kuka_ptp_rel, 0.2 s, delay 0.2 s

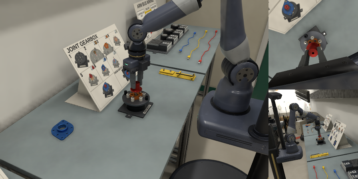R joints -24 25 94 0 60 44, 434 165 121, 1 0 -100, -34 -94 0, 29. Torso joints 489. Base. Camera 99 924 584, 36 -78 -51, -91 -41 0

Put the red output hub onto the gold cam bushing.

PTP_REL {A1 0.08, A2 0.36, A3 0.05, A4 0.00, A5 -0.41, A6 -0.08}
GRIP(20.9)
